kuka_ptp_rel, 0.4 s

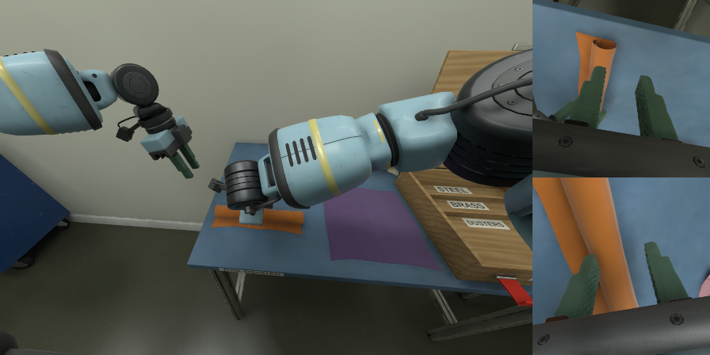R joints 140 -2 -118 97 -103 65 14, 521 58 55, 49 -1 -87, 87 0 49, 44. L joints 141 46 -109 90 117 -78 -51, 553 238 153, 0 -26 -97, 100 -1 0, 30. Torso joints 381. Base. Head 5 42. Camera 207 7 451, 74 7 -67, 9 -100 0

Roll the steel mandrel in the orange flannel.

R: PTP_REL {A1 1.50, A2 -0.98, A3 -2.01, A4 -2.67, A5 -3.44, A6 -1.13, A7 0.36}
L: PTP_REL {A1 -0.01, A2 -0.10, A3 0.02, A4 -0.16, A5 0.03, A6 -0.06, A7 -0.05}
